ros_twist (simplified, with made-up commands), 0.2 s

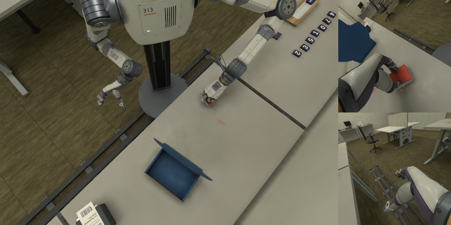R 288 -318 115, 64 -27 -72, -39 -92 0, 96, tips 15 -12 123, 21 106 124, 4 106 125, -13 107 122, -28 104 102. L 344 186 50, 1 1 -100, -32 95 0, 31, tips 15 -23 124, 23 -68 124, 6 -71 125, -10 -40 66, -21 -39 60. Base. Camera 712 -119 1013, -33 7 -94, 26 96 -2

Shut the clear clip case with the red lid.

right_twist: {linear: {x: 0.000, y: 0.000, z: 0.000}, angular: {x: 0.00, y: 0.00, z: 0.00}}
right_gripper: {position: 0.096}
right_thumb: {thumb_x: 0.000, thumb_y: 0.000, thumb_z: 0.000}
right_index: {index_x: 0.000, index_y: 0.000, index_z: 0.000}
right_middle: {middle_x: 0.000, middle_y: 0.000, middle_z: 0.000}
right_ring: {ring_x: 0.000, ring_y: 0.000, ring_z: 0.000}
right_little: {little_x: 0.000, little_y: 0.000, little_z: 0.000}
left_twist: {linear: {x: 0.001, y: 0.001, z: 0.041}, angular: {x: 0.00, y: 0.00, z: 0.00}}
left_gripper: {position: 0.040}
left_thumb: {thumb_x: 0.000, thumb_y: 0.000, thumb_z: 0.000}
left_index: {index_x: 0.000, index_y: -0.005, index_z: 0.000}
left_middle: {middle_x: 0.000, middle_y: -0.005, middle_z: 0.002}
left_ring: {ring_x: 0.000, ring_y: 0.000, ring_z: 0.000}
left_little: {little_x: 0.000, little_y: 0.000, little_z: 0.000}
cmd_vel: {linear: {x: 0.000, y: 0.000}, angular: {z: 0.00}}
